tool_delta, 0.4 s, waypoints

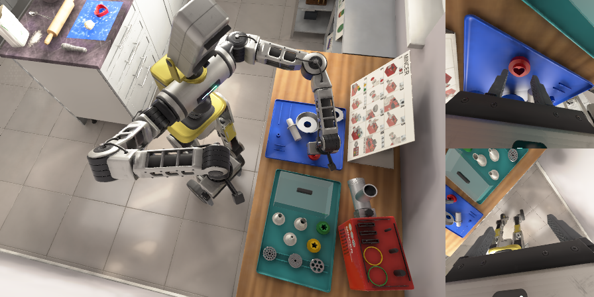R -69 816 253, 0 100 0, -68 0 -73, 110. L 303 1166 508, -1 97 26, -100 0 -4, 48. Base. Camera 2076, -8 90 42, 100 9 0

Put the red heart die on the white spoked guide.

R500500500 L502500525500500500500 B500500500
